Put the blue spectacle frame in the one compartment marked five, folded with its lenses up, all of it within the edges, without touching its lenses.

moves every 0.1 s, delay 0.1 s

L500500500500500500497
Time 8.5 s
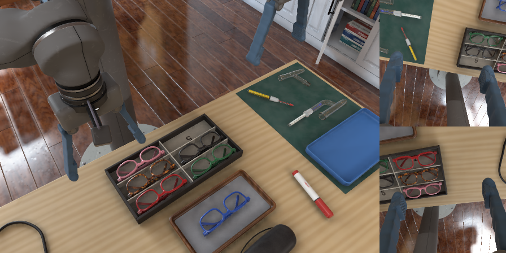C550 R463620333500600500421500439124e380556342 L548601391500600500421500439124e563551472

L499503497499500499500
L497507493498500499487
L492515485496501497500
L487523476493501495487
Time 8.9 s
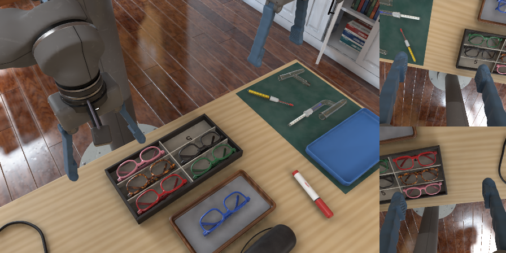C550 R463620333500600500421500439124e380556342 L547602390501600499421500439111e563551471

L481532467491502493500
L478539459488502492487
L476543455487502491500
L475546453485502491487
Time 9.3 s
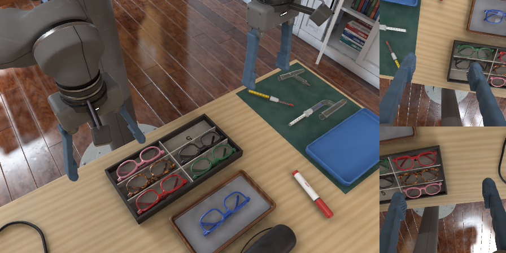C550 R463620333500600500420500439124e380556342 L542613379508599489419500441085e561558466

L474546452485502491500
L474546452485502491489
L474546452485502491500
L475547452485502490500
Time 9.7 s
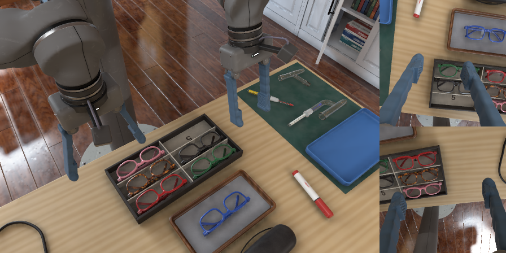C550 R463620333500600500421500439124e380556342 L534628363518595475418500442062e555570458

L477549453485502490500
L480551454485502490500
L484550458486502491500
L490549463488502493500
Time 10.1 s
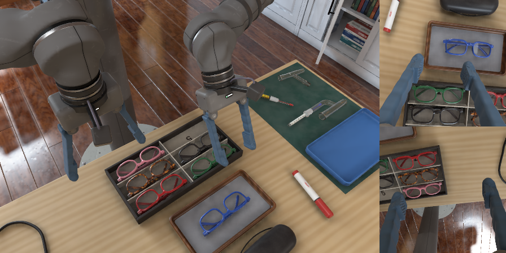C550 R463620333500600500420500439124e380556342 L527643348527588461417500444062e547582450

L495541472491502495500
L500532481
L501521489
hold
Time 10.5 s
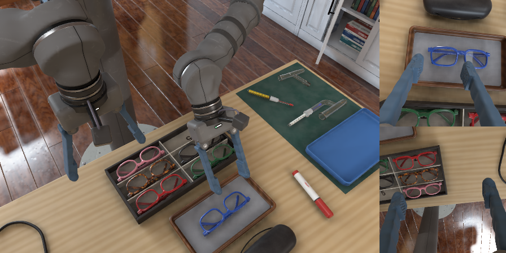C550 R463620333500600500421500439124e380556342 L525656339531583453416500445062e539591446

L501505498
hold
hold
hold
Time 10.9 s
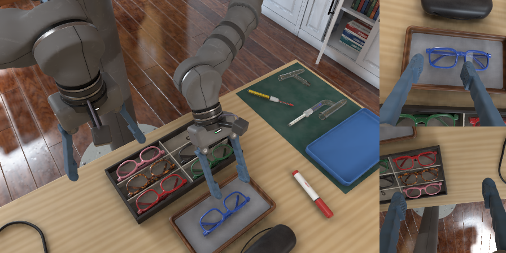C550 R463620333500600500421500439124e380556342 L525658338531582452416500445062e538593446

L502503498
L503507495
L505512492
L506515490
L506516490
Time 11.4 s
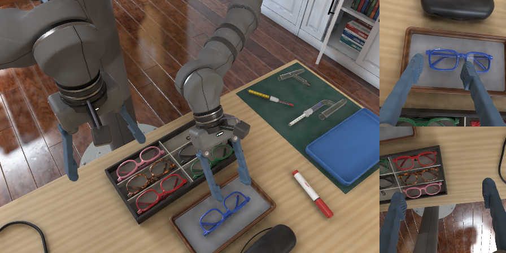C550 R463620333500600500420500439124e380556342 L526660337531582452416500445062e537593445

L505514492
L504511494
L503507496
L501504498
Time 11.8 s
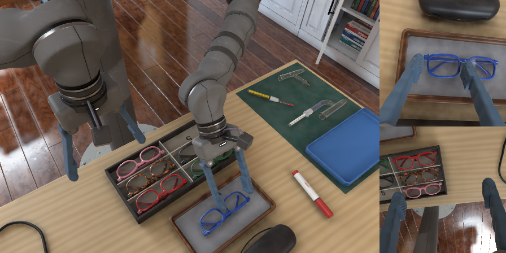C550 R463620333500600500420500439124e380556342 L528665334531582452416500445062e534595443

hold
hold
L500500500500500500484
hold
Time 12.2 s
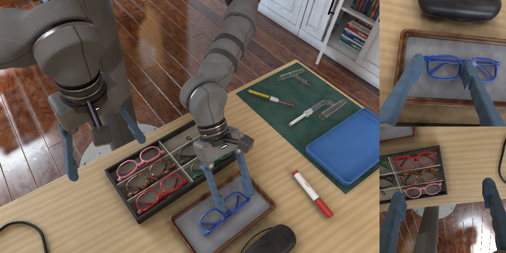C550 R463620333500600500421500439124e380556342 L529666334531582452416500445062e534595443

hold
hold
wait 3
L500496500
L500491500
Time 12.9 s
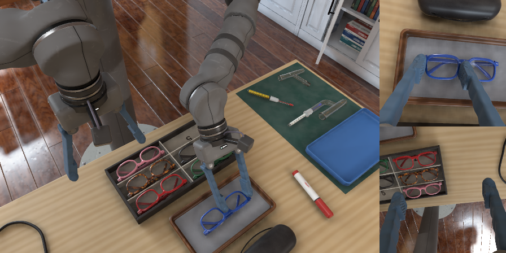C550 R463620333500600500421500439124e380556342 L529666334531582452416500445054e534595443

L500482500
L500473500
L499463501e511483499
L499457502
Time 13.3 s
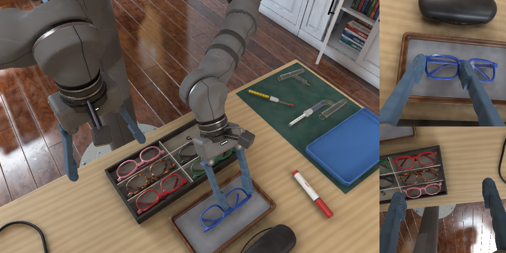C550 R463620333500600500421500439124e380556342 L528661334531582452416500445056e535593443

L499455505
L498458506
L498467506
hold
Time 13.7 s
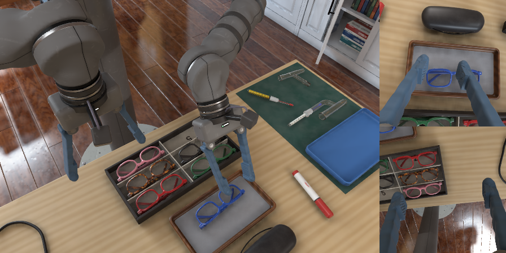C550 R463620333500600500420500439124e380556342 L528647335531582452416499445046e539588444

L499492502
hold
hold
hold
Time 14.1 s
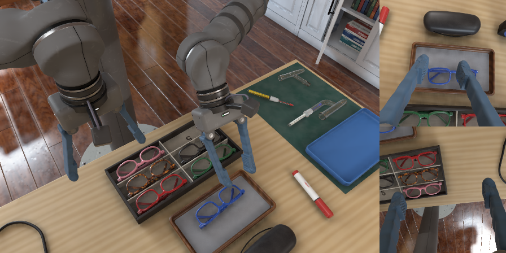C550 R463620333500600500420500439124e380556342 L528642336531582452416500445046e541586444

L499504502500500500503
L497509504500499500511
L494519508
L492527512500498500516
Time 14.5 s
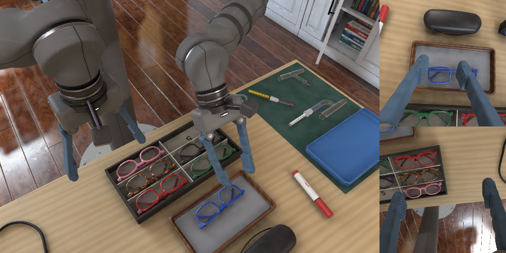C550 R463620333500600500421500439124e380556342 L527644337531582452417500445046e540586444

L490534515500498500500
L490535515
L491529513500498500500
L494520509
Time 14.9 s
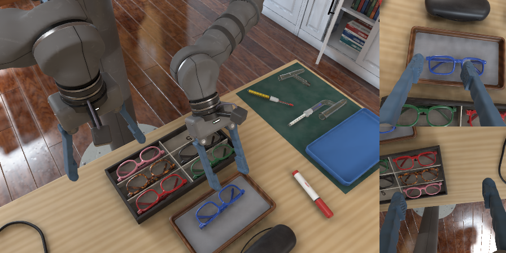C550 R463620333500600500421500439124e380556342 L524654341532582453418500443062e539592447

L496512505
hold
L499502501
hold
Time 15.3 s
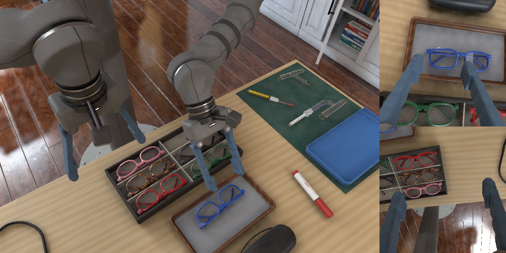C550 R463620333500600500421500439124e380556342 L523658343533582453418500442062e538595448

hold
L502504498
L504508495
L505513492
L506515490
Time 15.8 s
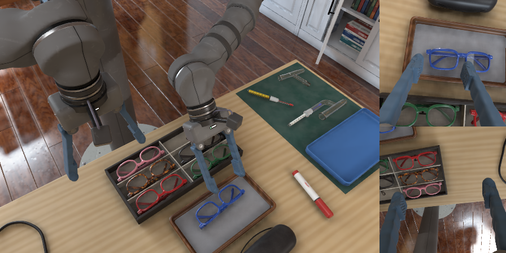C550 R463620333500600500420500439124e380556342 L523659342533582453418500442062e538595448

L506516491e494501494
L506514492
L504511494
L502507496
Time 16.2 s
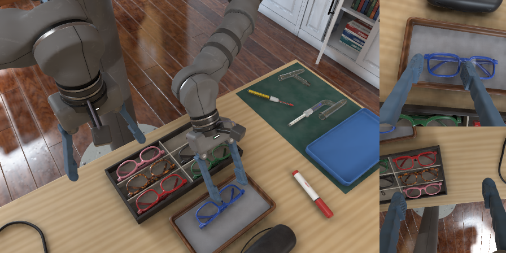C550 R463620333500600500420500439124e380556342 L525664339533582453418500442062e536596446

hold
L501502499
hold
L501501500500500499484
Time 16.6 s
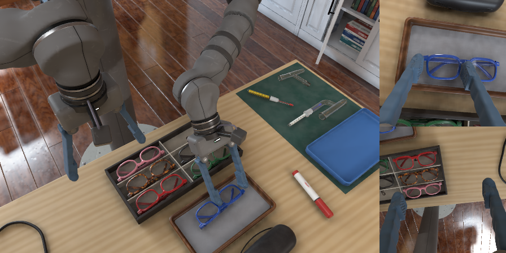C550 R463620333500600500421500439124e380556342 L526666338533582453418500442062e535596445

L500500500
hold
hold
hold
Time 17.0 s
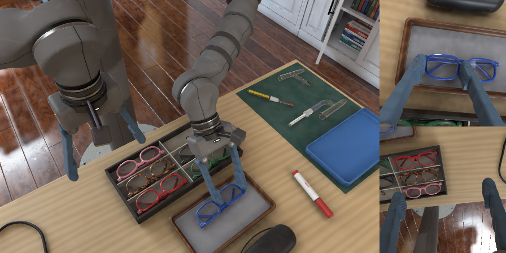C550 R463620333500600500421500439124e380556342 L526666338533582453418500442055e535596445

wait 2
L500496500
L500491500
L500481500
L500473501
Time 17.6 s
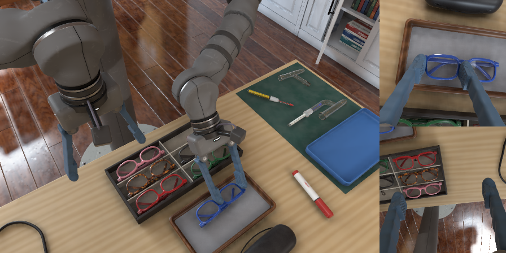C550 R463620333500600500420500439124e380556342 L526664338533582453418500442055e535596445

L500463501
L500457502e512482500
L499455504e513480500
L498457507
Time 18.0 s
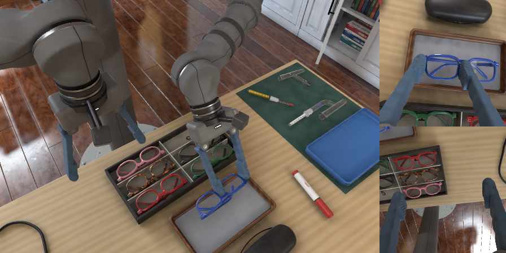C550 R463620333500600500420500439124e380556342 L526653339533582453418500443055e538592445

L497466507
L497476506
L499486504
hold
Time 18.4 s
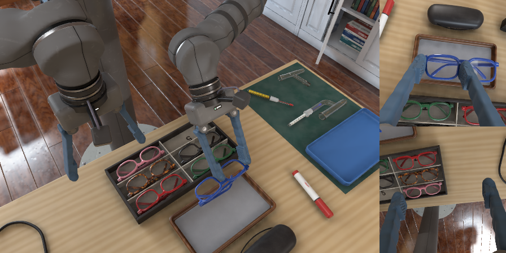C550 R463620333500600500420500439124e380556342 L525642341533582453418500443055e541587446

hold
hold
hold
L498500505
L496499511
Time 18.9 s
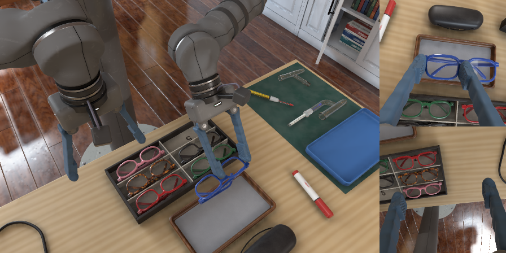C550 R463620333500600500420500439124e380556342 L525641341533582453418500442055e542587446

L492498522500501500500
L488497533
L484495545e517501525
L481494553500501501500
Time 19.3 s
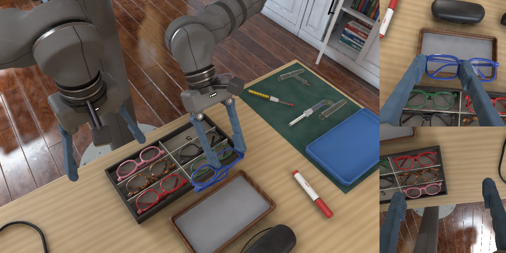C550 R463620333500600500421500439124e380556342 L522640349533582453418500443055e544587450

L479493558501501501500
L478494561
L478495562501501500500
L478497562
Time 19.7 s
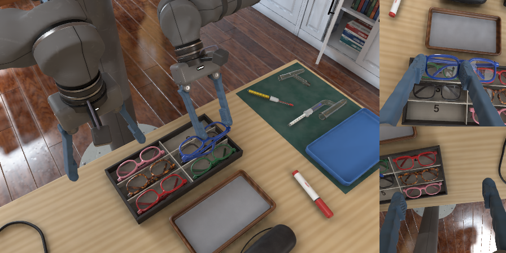C550 R463620333500600500421500439124e380556342 L515638367532582452417499444055e550588459

L479506559501501500500e509505525
L480517555
L484532539
L489544524
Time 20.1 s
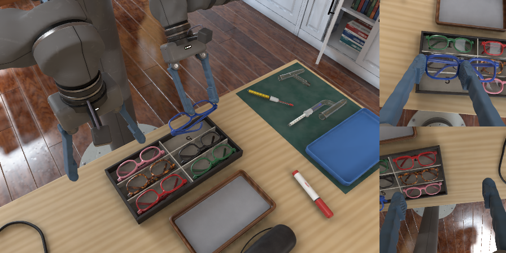C550 R463620333500600500421500439124e380556342 L508640386531582452416500445055e553590468

L494547510
L497543503
L498532501
L498523500e497507502
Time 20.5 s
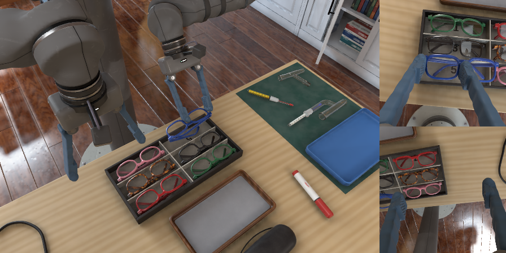C550 R463620333500600500420500439124e380556342 L506654390532582453417500445055e551597473

L499513500
hold
hold
hold
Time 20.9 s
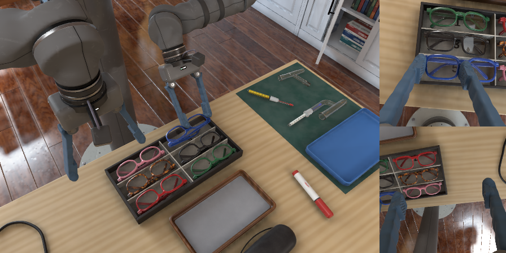C550 R463620333500600500421500439124e380556342 L505659390531582452416500445055e550599473

hold
L500505500
L500511500
L499516500501501500500
L500517499
L500515500
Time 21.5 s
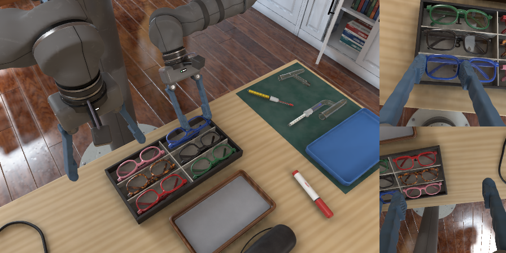C550 R463620333500600500421500439124e380556342 L506662390531582453416500445055e549600474

L500511500
hold
hold
hold
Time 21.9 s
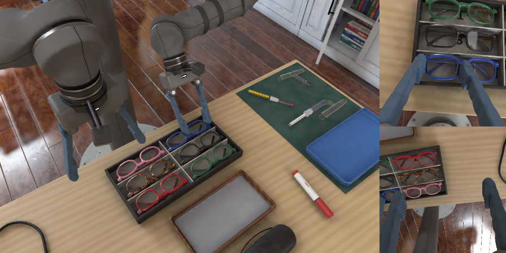C550 R463620333500600500421500439124e380556342 L506666390531583453416501446055e548602474

hold
L500501500500500500510
L500500500500500500505
hold
L500500500
